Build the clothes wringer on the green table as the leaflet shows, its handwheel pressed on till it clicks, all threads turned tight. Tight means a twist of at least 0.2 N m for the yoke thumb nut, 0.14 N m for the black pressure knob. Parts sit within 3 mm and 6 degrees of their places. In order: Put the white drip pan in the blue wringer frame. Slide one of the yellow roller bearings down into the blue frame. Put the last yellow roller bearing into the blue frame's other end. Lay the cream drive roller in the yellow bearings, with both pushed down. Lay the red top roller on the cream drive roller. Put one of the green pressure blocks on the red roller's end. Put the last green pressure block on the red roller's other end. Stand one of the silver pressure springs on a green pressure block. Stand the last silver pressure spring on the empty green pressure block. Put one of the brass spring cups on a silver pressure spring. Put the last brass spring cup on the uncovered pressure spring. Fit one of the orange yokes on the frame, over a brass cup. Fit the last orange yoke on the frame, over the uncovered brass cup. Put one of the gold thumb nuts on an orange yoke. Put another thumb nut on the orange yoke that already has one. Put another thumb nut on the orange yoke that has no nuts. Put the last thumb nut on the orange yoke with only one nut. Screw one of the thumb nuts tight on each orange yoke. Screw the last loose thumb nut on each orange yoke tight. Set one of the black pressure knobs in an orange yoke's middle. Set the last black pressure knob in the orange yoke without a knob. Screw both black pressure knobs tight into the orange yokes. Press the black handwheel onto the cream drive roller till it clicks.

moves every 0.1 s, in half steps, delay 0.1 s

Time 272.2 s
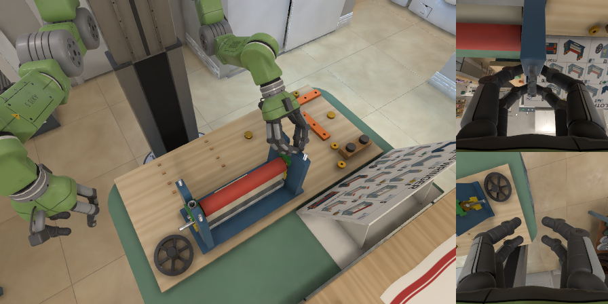C557 R419635298500600500406500466033t518475647i518524646m482524647r482476646e404591371 L539651351537570439585501552022t519519647i518481647m482491644r482509644e486638453

Li500496500m500488502r500513502
Lm500491502
Lt500501500i500499500m500494501r500506501
L502488504502500499500t500506500i500494500m500491501r500509501
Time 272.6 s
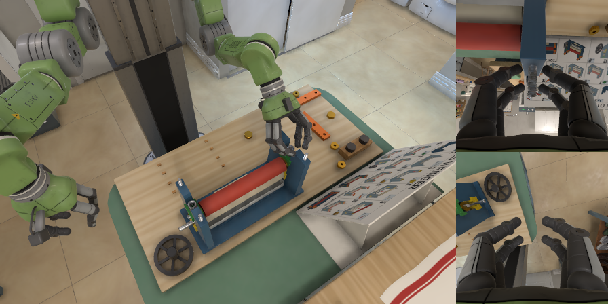C557 R419635298500600500406500466033t518475647i518524646m482524647r482476646e404591371 L539651351537570439585501552032t519524647i518476647m482478646r482522646e486638453

L507474506503500501500t500506500
L527460517509500507500
L549454529519502514500
L569472544525502518500
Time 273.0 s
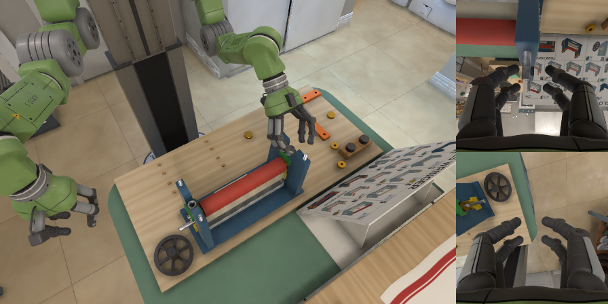C557 R418635298500600500406500466033t518475647i518524646m482524647r482476646e404591371 L543645353535574443585501552043t519529647i518471647m482471647r482529647e490635447

L582498558530500520500
L582522569533500521500
L579534573530500520500
L572542576527500517500
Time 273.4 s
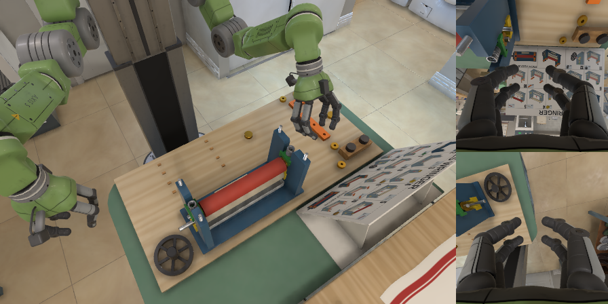C557 R419635298500600500406500466033t518475647i518524646m482524647r482476646e404591371 L559646365522589460586502552043t519530647i518470647m482470647r482530647e502628441

L566548578526500515500
L561552580525500513500
L556556580523500512500
L552558580519500509500
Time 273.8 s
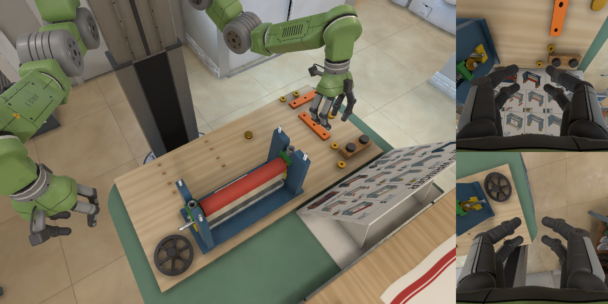C557 R419635298500600500406500466033t518475647i518524646m482524647r482476646e404591372 L573657382511597477586502552043t519530647i518470647m482470647r482530647e510625441

L548560582518500507500
L545562583518498507500
L544564581516498506500
L542566578516500506500
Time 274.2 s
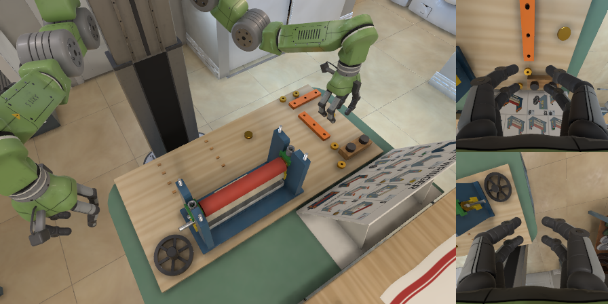C557 R419635298500600500406500466033t518475647i518524646m482524647r482476646e404591372 L583671400505599490585502552043t519530647i518470647m482470647r482530647e515625444

L542564571513500505500
L534552553511500504500
L523536534508500503500
L511518515
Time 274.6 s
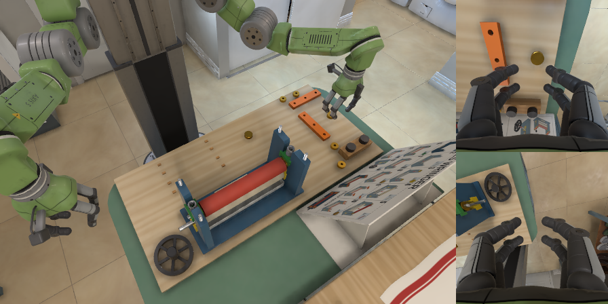C557 R419635298500600500406500466033t518475647i518524646m482524647r482476646e404591372 L591683413500600498585501552043t519530647i518470647m482470647r482530647e521625445

L502504506
hold
hold
hold
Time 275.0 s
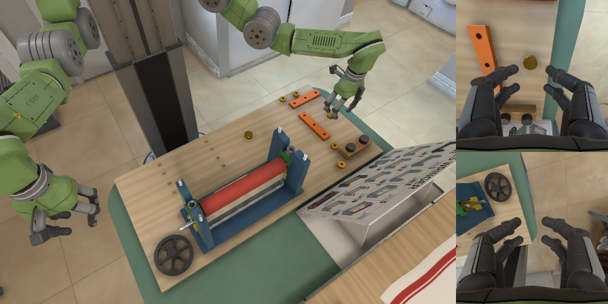C557 R419635298500600500406500466033t518475647i518524646m482524647r482476646e404591372 L592685414500600499585501552043t519530647i518470647m482470647r482530647e522625445

hold
L498504501
L497510499
L497518497502500499500
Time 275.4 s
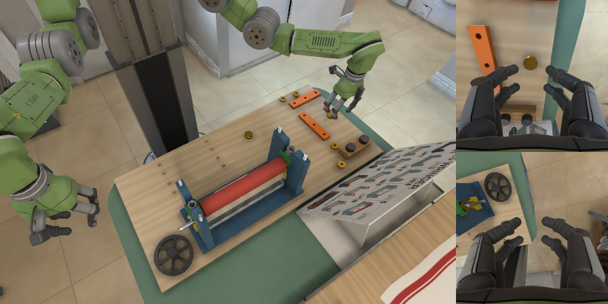C557 R419635298500600500406500466033t518475647i518524646m482524647r482476646e404591371 L592686414500600500585500552043t519530647i518470647m482470647r482530647e521625445

L496524495
L497528497
L497528499
L498522501
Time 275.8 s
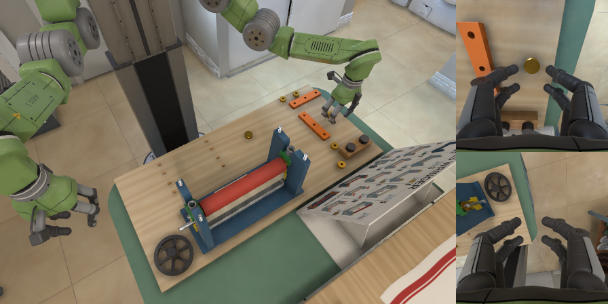C557 R419635298500600500406500466033t518475647i518524646m482524647r482476646e404591372 L592692413500600501585500552043t519530647i518470647m482470647r482530647e521627445

L496514502t500497500i500503500m500503500r500497500
Lt500492500i500509500m500509500r500491500
Lt500496500i500503500m500502500r500497500
L499502503t500495499i500507498m500509498r500492498
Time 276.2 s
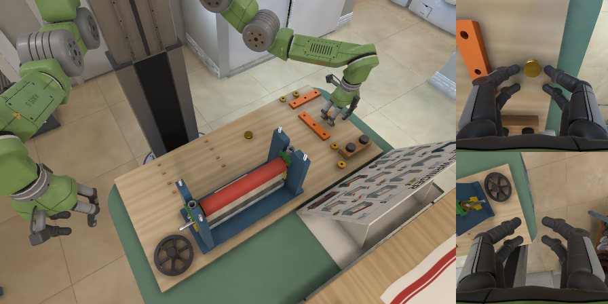C557 R419635298500600500406500466033t518475647i518524646m482524647r482476646e404591372 L592694413500600500585500552032t519524647i518475647m482474647r482524647e521627445

Lt500492497i500512496m500514496r500488496
Lt500490497i500514496m500517496r500485496
Lr500489497
Lt500492498i500511497
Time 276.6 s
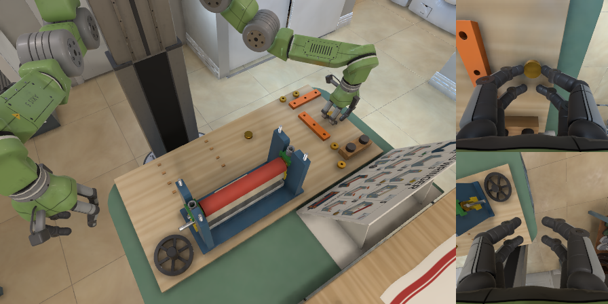C557 R419635298500600500406500466033t518475647i518524646m482524647r482476646e404591371 L592694413500600500585500552024t519520645i518480645m482488643r482512643e521627445

L498498501t500492498i500512497m500504499r500496499
Lt500491498
hold
L498496501t500492498i500510497m500499500r500501501
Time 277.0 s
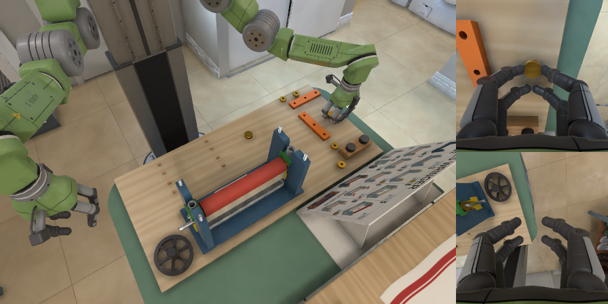C557 R419635298500600500406500466033t518475647i518524646m482524647r482476646e404591372 L592694413500600500585500552024t519520646i518480646m482492643r482508642e521627445

L498488501t500495499i500508498m500496502r500504502
L496472502t500496499i500506499m500495502r500506502
L490444498497500499500t500497499i500505499m500494502r500506502
L483420490t500497499i500504499m500495501
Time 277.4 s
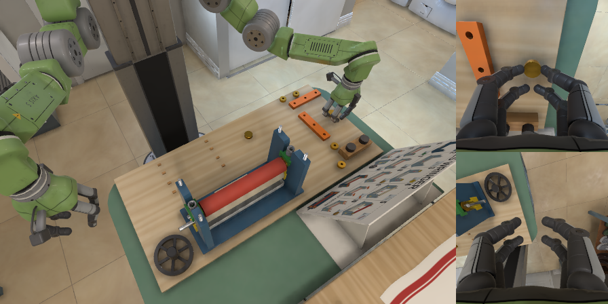C557 R419635298500600500406500466033t518475647i518524646m482524647r482476646e404591372 L591688413500600500585500552025t519521646i518480646m482488644r482513644e520627445

L470406480497500497500t500498499i500504499m500496501r500504501
L456402473494500496500i500503499m500497501r500503501
L445408467492500497500
L439414459493500499500m500498501r500502501
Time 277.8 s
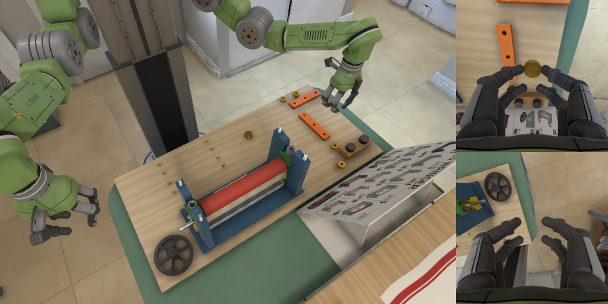C557 R419635298500600500406500466033t518475647i518524646m482524647r482476646e404591372 L583669407504600495585499552025t519521646i518480646m482484645r482517645e514624445

L432422453493500499500t500498500i500502500
L428428450492500497500
L425436447492500497500
L422440444495500498500i500503499r500501500
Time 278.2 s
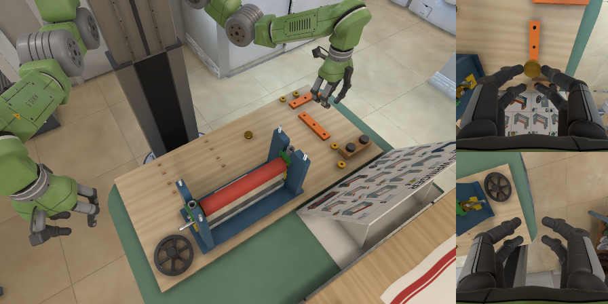C557 R419635298500600500406500466033t518475647i518524646m482524647r482476646e404591371 L568654397507599490585500553026t519521647i518479647m482483646r482518646e507622444

L418448442496502500500
L417452440496502500500
L417458438496500500500t500499499m500499500
L416462436496500500500i500502499
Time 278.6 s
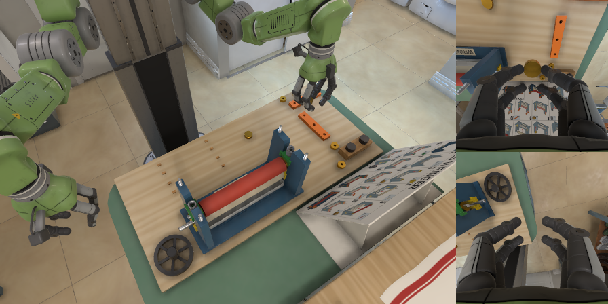C557 R419635298500600500406500466033t518475647i518524646m482524647r482476646e404591371 L551643384508599487585500552026t519521647i518479646m482482646r482518646e500618442

L415468434496500500500
L417472433
L416476432
L416480432
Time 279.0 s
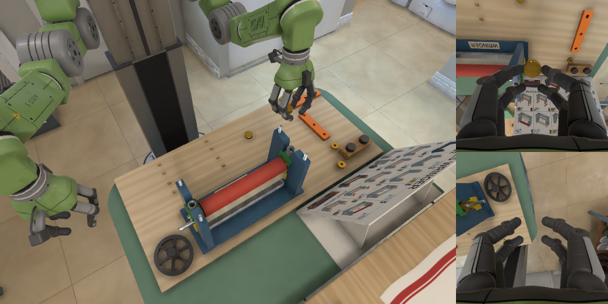C557 R419635298500600500406500466033t518475647i518524646m482524647r482476646e404591371 L534638369509599486585500552026t519522646i518479646m482482646r482518646e496615436

L416486432
L416488432
L417492429501500502500
L418496426502500504500
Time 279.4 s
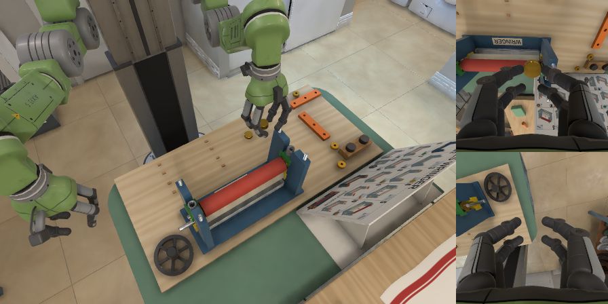C557 R419635298500600500406500466033t518475647i518524646m482524647r482476646e404591372 L516635354509599487585500553026t519522646i518479646m482482646r482518646e492612426

L418500426503500503500
L420502426503502503500
L422506425504502505500
L424510424504500505500
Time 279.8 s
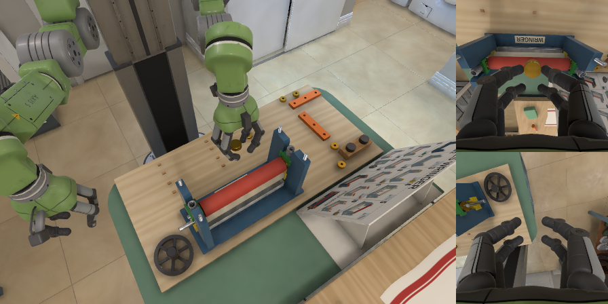C557 R419635298500600500406500466033t518475647i518524646m482524647r482476646e404591372 L498636337507599491585499552026t519522646i518479646m482482646r482518646e487609412

L426514423504500505500
L429516422505500507500
L434520422505500507500
L442520425504500505500
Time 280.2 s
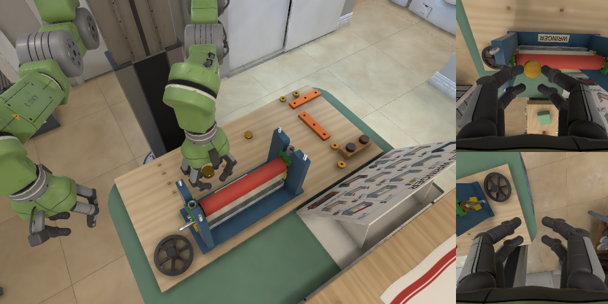C557 R418635298500600500406500466033t518475647i518524646m482524647r482476646e404591372 L482640320503600496585499552026t519522646i518479646m482482646r482518646e481604395

L459516439502500504500
L475510458
L491504480499500503500
hold
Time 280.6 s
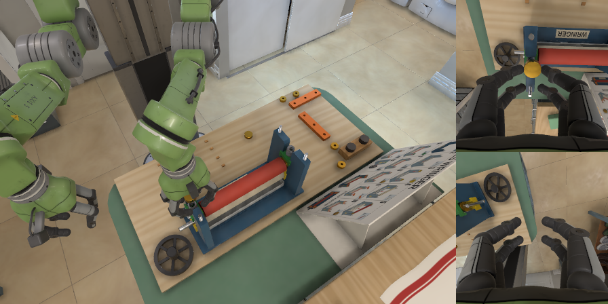C557 R418635298500600500406500466033t518475647i518524646m482524647r482476646e404591372 L475643310502600499585499553026t519522646i518479646m482482646r482518646e478596387

Le503468507
Le501474508
L502498504498500501500
hold
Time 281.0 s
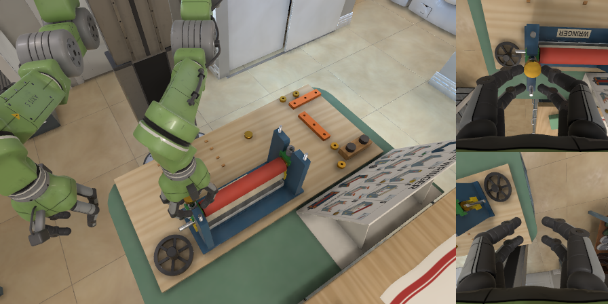C557 R419635298500600500406500466033t518475647i518524646m482524647r482476646e404591372 L476643310501600498585500553026t519522646i518479646m482482646r482518646e478596387

L502502504
L503506503
L503510503502500499500
L503512503
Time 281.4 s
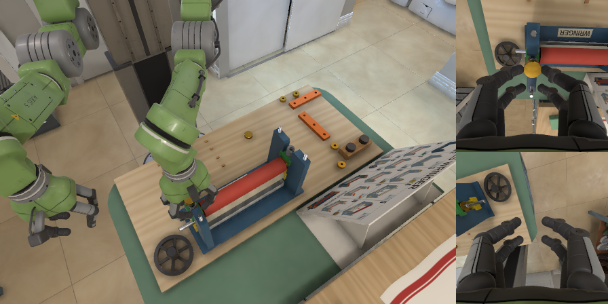C557 R418635298500600500406500466033t518475647i518524646m482524647r482476646e404591372 L476645309502600498585500553026t519522646i518479646m482482646r482518646e478596387

L502516504502502499500
L502518504
L501516502502500499500
L500518504
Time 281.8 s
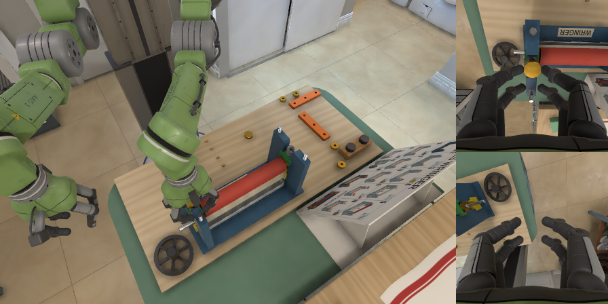C557 R418635298500600500406500466033t518475647i518524646m482524647r482476646e404591372 L476649309502600500585498552026t519521646i518479646m482482646r482518646e478596386

L500516504
L500514504
L502508504
L502504506
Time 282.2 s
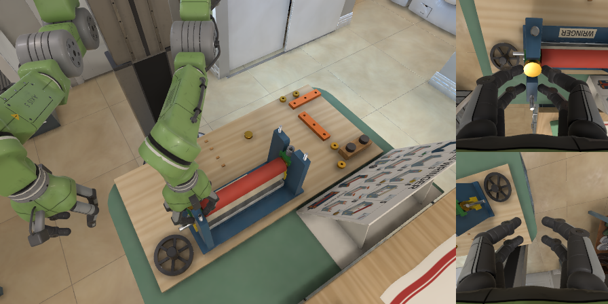C557 R418635298500600500406500466033t518475647i518524646m482524647r482476646e404591372 L476652309502600500585498552026t519522646i518479646m482482646r482518646e478596386

hold
hold
hold
Lt500499500i500501500
Lt500499500i500500501
